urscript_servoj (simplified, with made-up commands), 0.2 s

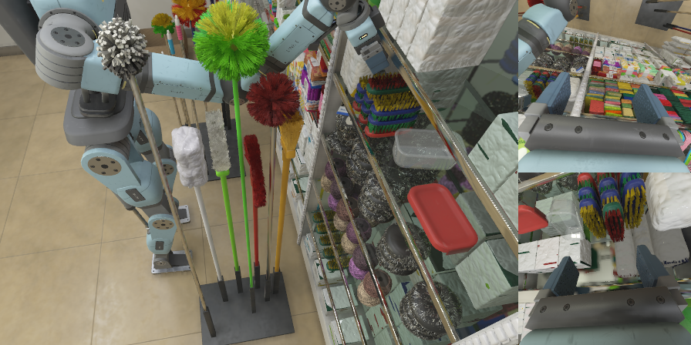R joints 63 -6 20 90 -21 -112 -21, 733 -390 1481, 57 -8 -82, 8 100 -4, 88. L joints 124 3 -88 76 122 -101 77, 503 -83 1627, 0 0 -100, 0 100 0, 94. Torso joints 560. Camera 367 -1038 1973, 10 59 -80, 99 -17 0
right: servoj([1.1021, -0.1125, 0.3520, 1.5665, -0.3596, -1.9597, -0.3674])
right: rq_move(16)
left: servoj([2.1641, 0.0604, -1.5336, 1.3329, 2.1376, -1.7657, 1.3420])
left: rq_move(0)
set_torso([0.560])

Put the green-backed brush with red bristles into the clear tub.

right: servoj([1.1005, -0.0470, 0.3696, 1.5318, -0.3391, -1.9993, -0.5088])
left: servoj([2.1622, 0.0627, -1.5344, 1.3362, 2.1366, -1.7637, 1.3428])
set_torso([0.562])
